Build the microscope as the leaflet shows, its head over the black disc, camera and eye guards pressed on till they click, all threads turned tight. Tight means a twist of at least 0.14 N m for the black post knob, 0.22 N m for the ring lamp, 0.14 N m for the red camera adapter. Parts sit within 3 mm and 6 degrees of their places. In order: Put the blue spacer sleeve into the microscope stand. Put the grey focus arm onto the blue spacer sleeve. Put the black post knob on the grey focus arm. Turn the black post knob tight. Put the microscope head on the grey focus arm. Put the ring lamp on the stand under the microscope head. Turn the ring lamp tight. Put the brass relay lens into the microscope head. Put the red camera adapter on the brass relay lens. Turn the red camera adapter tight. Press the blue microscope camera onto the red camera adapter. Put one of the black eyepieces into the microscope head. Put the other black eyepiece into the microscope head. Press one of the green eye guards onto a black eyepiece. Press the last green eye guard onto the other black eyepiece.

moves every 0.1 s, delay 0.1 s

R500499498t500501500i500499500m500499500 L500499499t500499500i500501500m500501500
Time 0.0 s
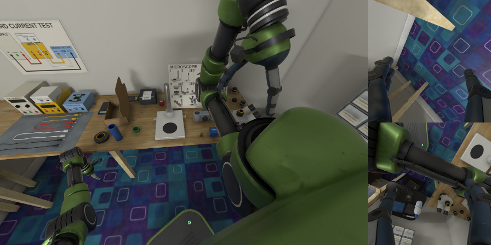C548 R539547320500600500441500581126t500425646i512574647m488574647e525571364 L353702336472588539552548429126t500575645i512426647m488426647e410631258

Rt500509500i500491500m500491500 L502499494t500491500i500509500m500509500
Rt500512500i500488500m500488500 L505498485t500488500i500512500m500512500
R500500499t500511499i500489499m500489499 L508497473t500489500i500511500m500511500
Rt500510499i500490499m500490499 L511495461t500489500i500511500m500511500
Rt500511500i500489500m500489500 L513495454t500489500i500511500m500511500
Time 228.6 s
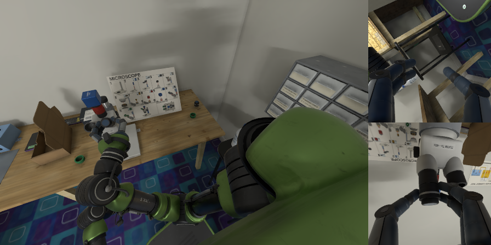C548 R429584329443505582419517443030t500475645i512523647m488521646e502650272 L453687285591540513460575553051t500534646i512467647m488467647e455656195

Rt500498500i500502500m500502500
R500500501t500497500i500503500m500503500
Rt500496500i500504500m500504500
R502499499t500490500i500511500m500512500
R508498490t500492500
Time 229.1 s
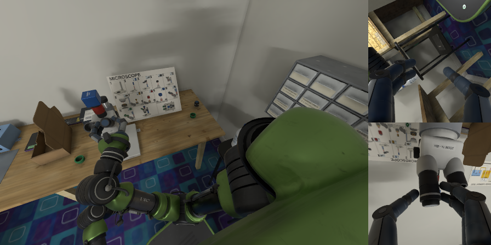C548 R429584329443505582419517443043t500469645i512529647m488528647e502650272 L453686284591540513460575553051t500534646i512467647m488467647e455656195

R514499482i500507500
R520503477501499494500i500502500
R523509480503497486500
R523518497504496475500
R522527516504496468500
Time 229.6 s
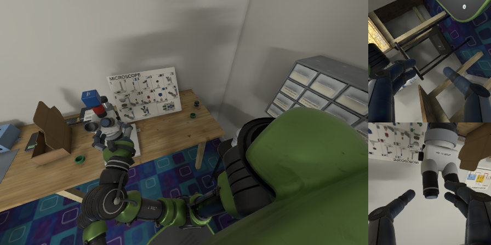C548 R436587322442512581425530442054t500464645i512535647m488535646e510653270 L453686285591540513460575553051t500534646i512467647m488467647e455656195

R524530534503499466500
R529529544500502469500
R533524549496506475500
R536521550493510482500
R536518550490513488500
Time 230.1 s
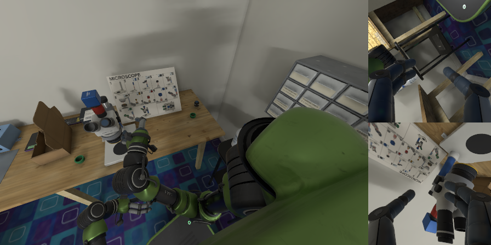C548 R449600341456537582443559443054t500464645i512535647m488535646e519655275 L453686284591540513460575553051t500534646i512467647m488467647e455656195

R536518551488516492500
R536517552486518495500
R537517552485520497500
R537517551484520497500
R538517550483520497500
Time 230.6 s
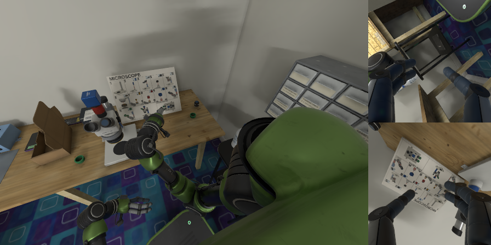C548 R466609365482558580433553447054t500464645i512535647m488535646e512653285 L453687284591540513460575553051t500534646i512467647m488467647e455656195

R539517550483518496500
R540517550483517495500
R540517550482514495500
R541516550482511495500
R542516549482508496500
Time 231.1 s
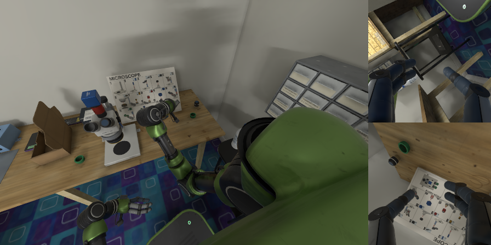C548 R484618387505578562425544451054t500464645i512535647m488535646e508646302 L453686284591540513460575553051t500534646i512467647m488467647e455656195

R543515549483506497500
R543515549484504499500
R543514549485502502500
R544515549485500505500
R544515549486499507500
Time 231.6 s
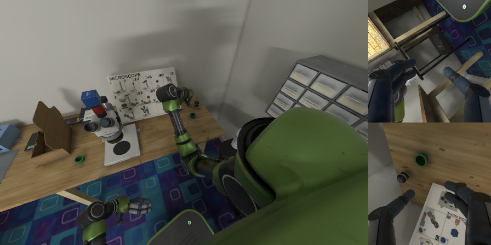C548 R503626409508592539422530445054t500464645i512535647m488535646e513639321 L453686284591540513460575553051t500534646i512467647m488467647e455656195

R545515549487499510500
R544514548489499513500
R542513544491499514500
R537512537493498514500
R527508526496499511500
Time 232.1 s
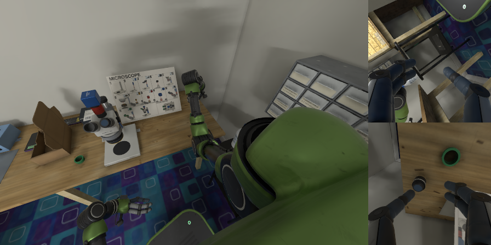C548 R522633429490597522420505440054t500464645i512535647m488535646e525629337 L453686284591540513460575553051t500534646i512467647m488467647e455656194

R516504516499499507500
hold
R501499502501500501500
hold
hold
